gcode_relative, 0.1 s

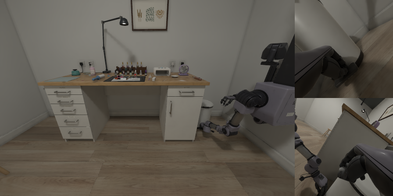R 490 -57 431, 0 50 -86, 14 86 50, 23, tips 15 27 125, 21 54 125, 5 77 126, -11 55 121, -25 30 77. L 549 98 57, 48 -16 -86, -78 38 -50, 0, tips 15 -45 122, 21 -54 126, 5 -51 126, -11 -51 122, -29 -52 109. Base. Camera -571 991 982, 92 -10 -37, -11 -99 0

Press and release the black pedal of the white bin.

T1 G91 G1 X0.0 Y0.0 Z0.0 A0.0 B0.0 C0.0 S20.4
T2 G91 G1 X-0.2 Y-0.8 Z-4.3
T2 M100 (thumb) 2.2 -12.0 -7.8
T2 M100 (index) -0.9 6.7 -3.6
T2 M100 (middle) 0.0 4.2 -1.7
